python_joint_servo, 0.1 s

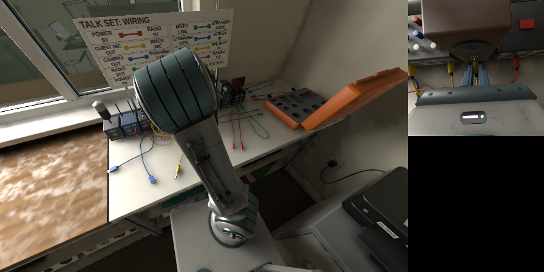R joints 128 -21 127 119 45 24 -39, 578 63 49, 50 5 -87, 10 -99 0, 12. Torso joints 319. Base. Camera -4 126 548, 62 -21 -75, -32 -95 0
arm.servo_j([2.229, -0.362, 2.212, 2.071, 0.790, 0.416, -0.675])
arm.gripper.move(0.012)
torso.move(0.319)
base.move(0.000, 0.000, 0.000)

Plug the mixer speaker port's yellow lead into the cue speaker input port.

arm.servo_j([2.251, -0.381, 2.229, 2.048, 0.811, 0.415, -0.685])
arm.gripper.move(0.000)
